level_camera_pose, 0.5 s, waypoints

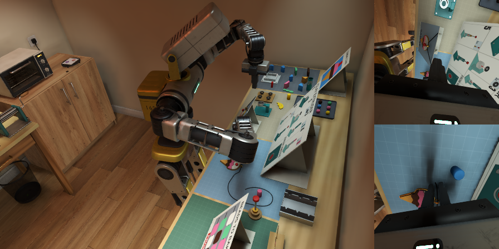R 144 966 887, 0 100 -1, 99 0 -15, 13. L 228 711 1097, 0 100 0, 88 0 -47, 0. Base. Camera 982, -8 64 77, 99 12 0
R536742472500600499599500485013 L557678524500600500588500453000 B500500500

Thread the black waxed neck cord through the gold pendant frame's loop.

R536743472500600500599500485000 L557678524500600500589500454000
